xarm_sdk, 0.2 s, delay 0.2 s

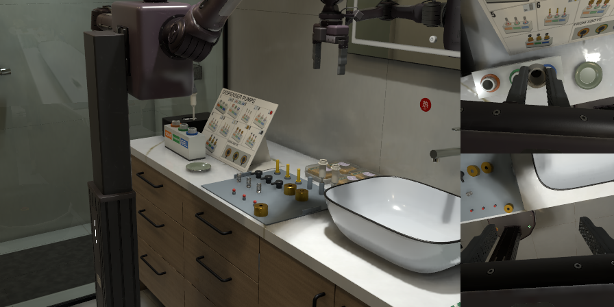R 460 -317 499, 0 0 -100, 0 -100 0, 110. L 400 566 291, 34 -7 -94, -18 -98 0, 23. Base. Camera -519 -1685 746, 42 86 -29, 90 -44 0
right.set_servo_cartesian([459.6, -316.8, 499.1, 180.0, 0.1, 0.0])
right.set_gripper_position(850)
left.set_servo_cartesian([400.1, 565.7, 291.4, 179.8, -20.3, -10.2])
left.set_gripper_position(177)
base.move(0.0, 0.0, 0.0)

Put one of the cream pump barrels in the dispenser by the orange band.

right.set_servo_cartesian([459.8, -316.9, 499.0, 180.0, 0.1, 0.0])
left.set_servo_cartesian([373.4, 661.9, 285.2, 179.9, -19.9, -9.9])
left.set_gripper_position(139)
